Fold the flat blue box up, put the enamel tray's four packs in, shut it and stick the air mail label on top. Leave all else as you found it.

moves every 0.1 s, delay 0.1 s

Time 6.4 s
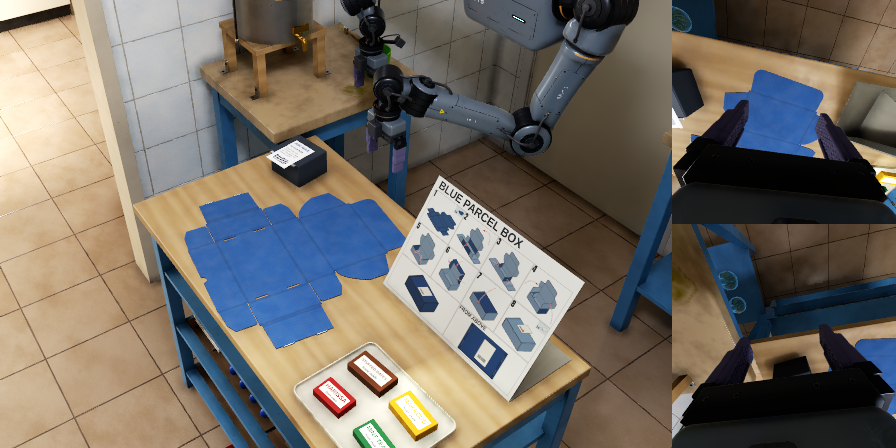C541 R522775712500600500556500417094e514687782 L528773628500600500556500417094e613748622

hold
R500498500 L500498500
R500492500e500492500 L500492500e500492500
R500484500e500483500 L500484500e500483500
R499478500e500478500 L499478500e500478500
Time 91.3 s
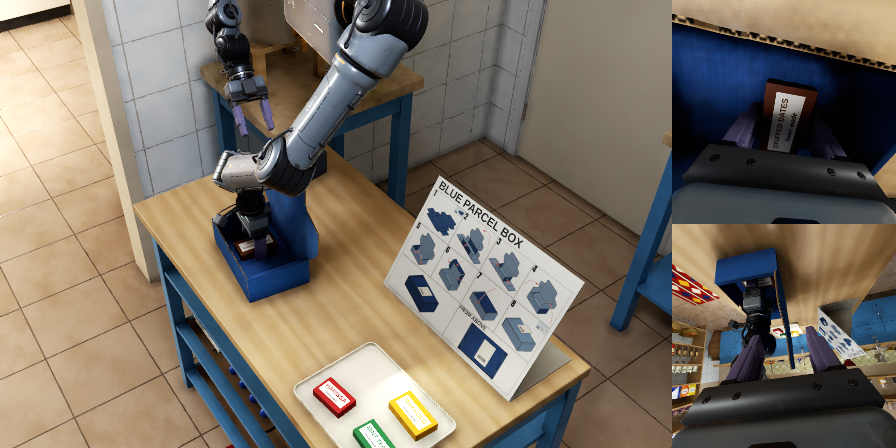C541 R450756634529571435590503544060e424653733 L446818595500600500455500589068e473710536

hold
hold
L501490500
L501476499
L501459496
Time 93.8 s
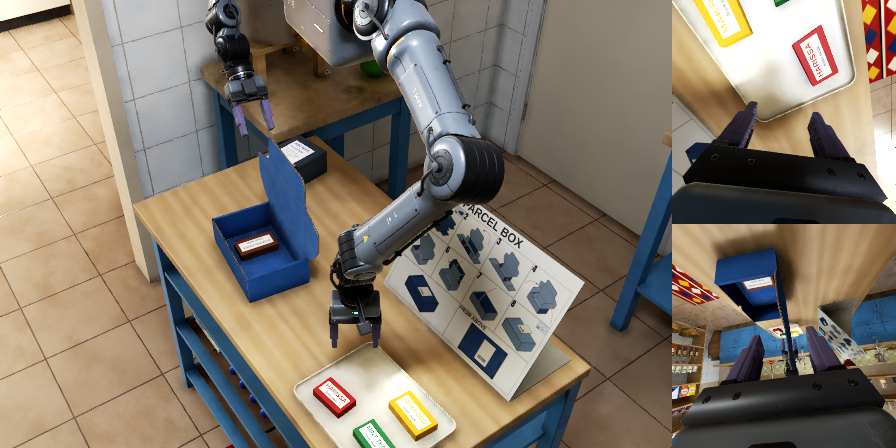C541 R450756634529571435590503544060e424653733 L509795497501600500400501497072e545665472

L543502455500477500500
L544503455500477500500
L543503456500478500500
L535502464500482500500
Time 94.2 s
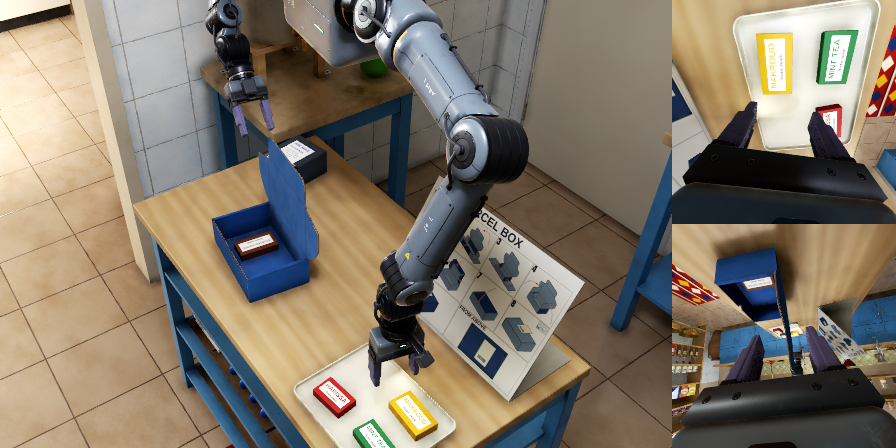C541 R450756634529571435590503544060e424653733 L526796479501600500406501467072e553656472

L525501474500487500500
L513501487500493500500
hold
hold
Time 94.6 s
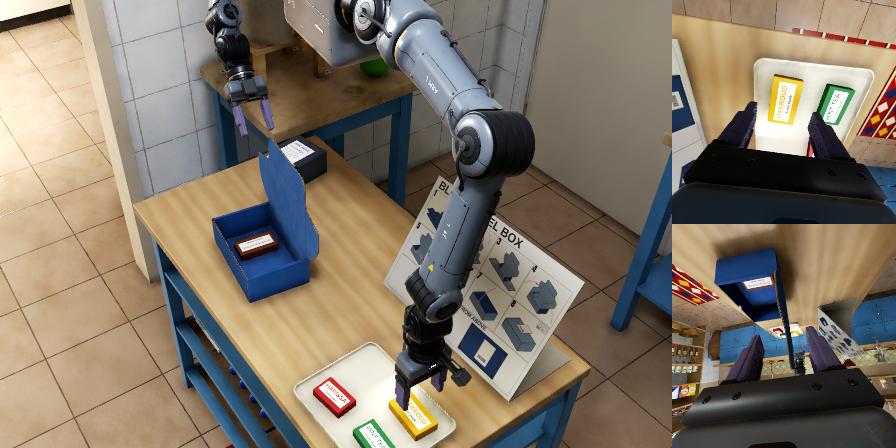C541 R450756634529571435590503544060e424653733 L538797467500600501415501448072e555654473

hold
L497518502
L496536504
L496542506e482538503
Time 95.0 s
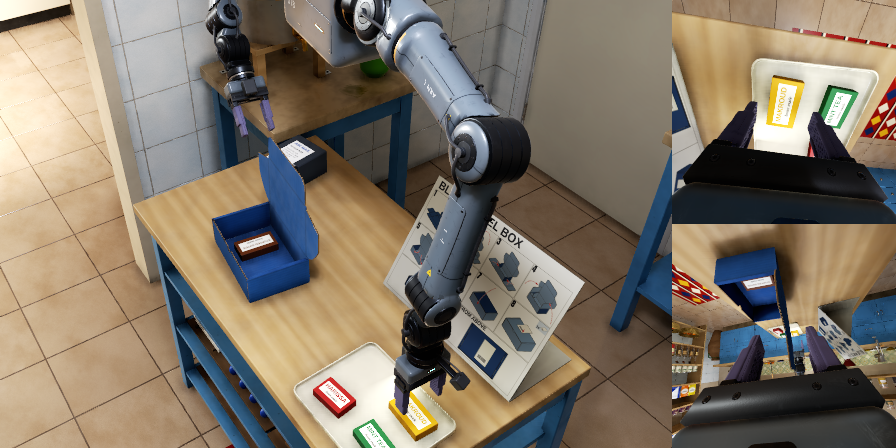C541 R450756634529571435590503544060e424653733 L537800467500600500415501448072e554656473

L498537503
L498527499
L501518500
L501508500
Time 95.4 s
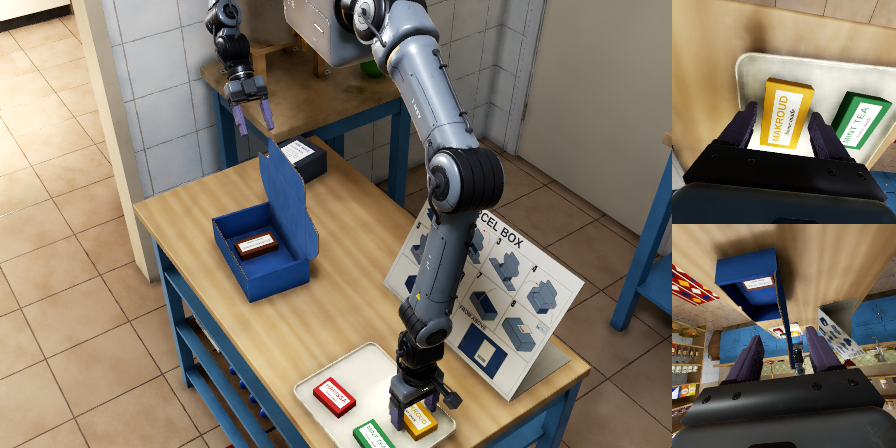C541 R450756634529571435590503544060e424653733 L536817469500600501415501448072e547671475

L500502500
hold
L500500500499500500460
L500500500499500500460
L500500500500500500460
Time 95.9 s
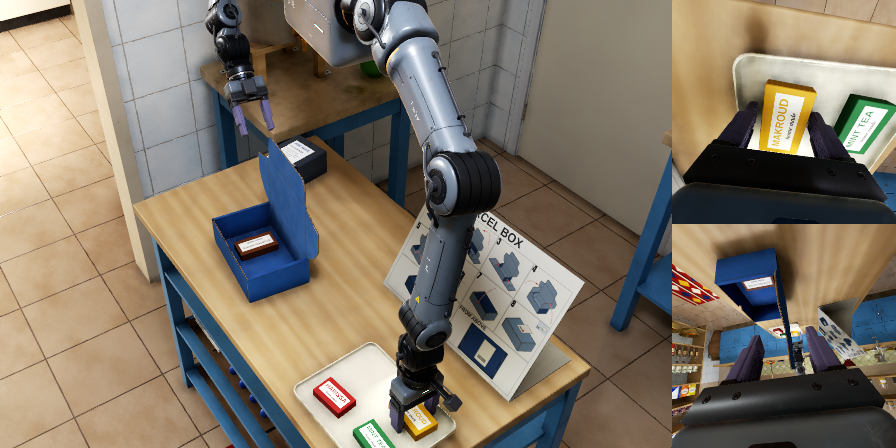C541 R450756634529571435590503544060e424653733 L536818469500600500415500448072e546673475

hold
hold
hold
hold
hold
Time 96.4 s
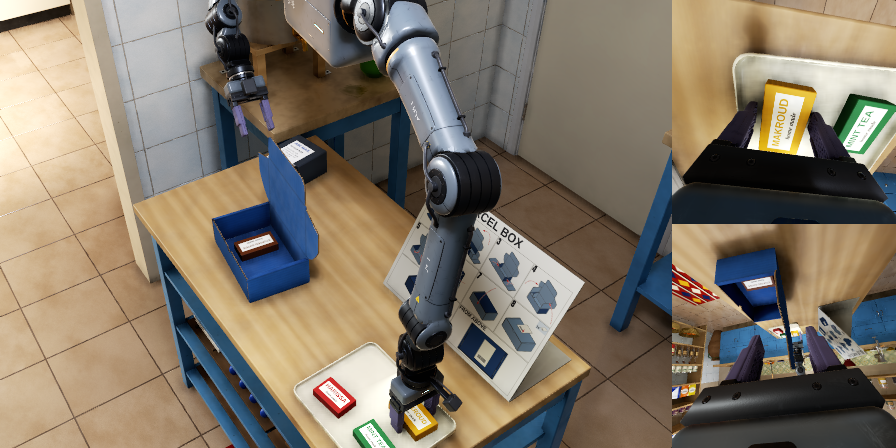C541 R450756634529571435590503544060e424653733 L536818469500600500415500448072e546673475

L500500500500500500460
L500500500500500500460
L500500500500500500490
L500500500500500500490
L500500500500500500490
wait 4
L500493500
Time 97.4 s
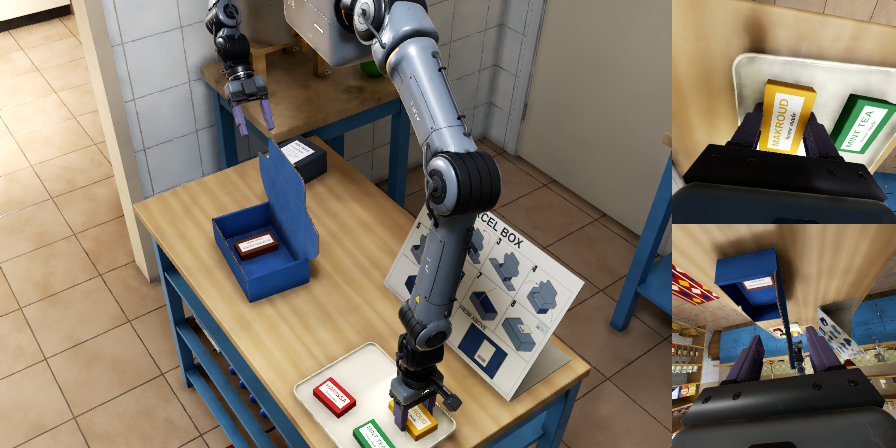C541 R450756634529571435590503544060e424653733 L536818469500600500415500448054e546673475

L500483500
L499464500
L496449503
L485453515500505500500
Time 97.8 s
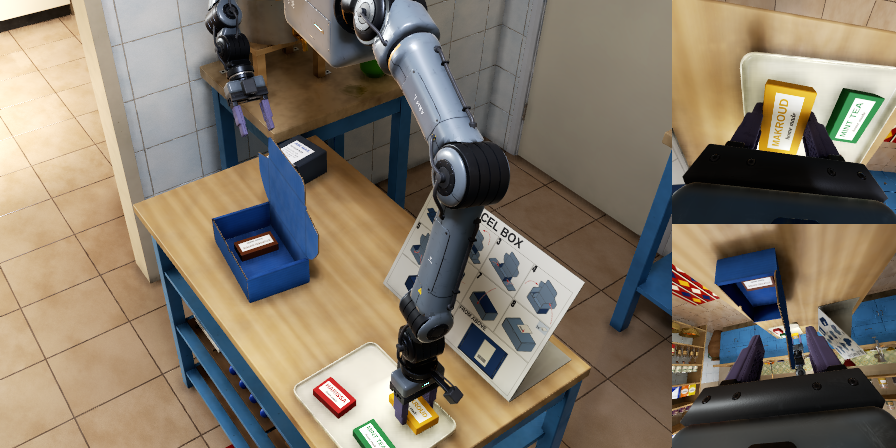C541 R450756634529571435590503544060e424653733 L536810469500600500415500448054e549666474

L472467529501512500500
L462483540501520500500
L458494543500526500500
L457500545500529500500
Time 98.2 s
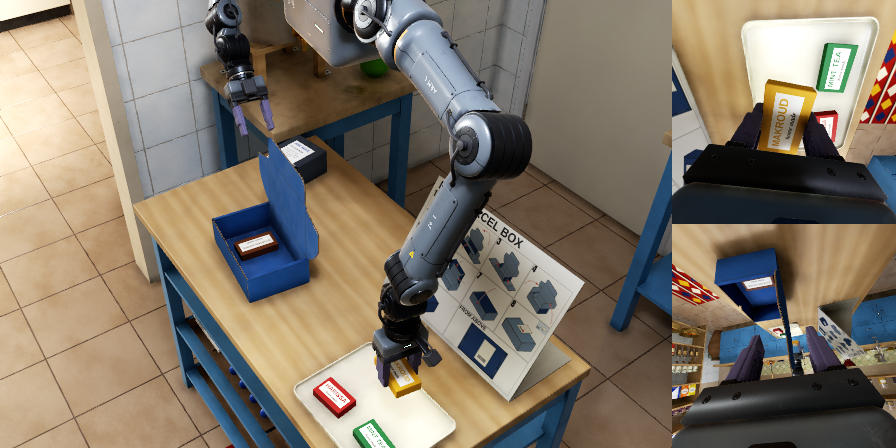C541 R450756634529571435590503544060e424653733 L525794480500600500407500463054e553654472

L456501545501529500500
L457500544501529500500e476524498
L458500543500528500500
L457500544500528500500
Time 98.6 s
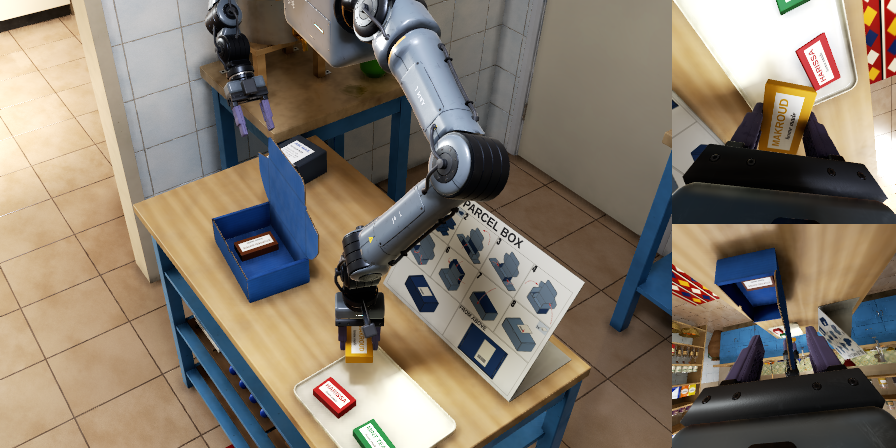C541 R450756634529571435590503544060e424653733 L507794499500600500400500507054e545664472

L458500545500528500500
L457500544500528500500
L458500544500529500500
L461500547500529500500e450528514
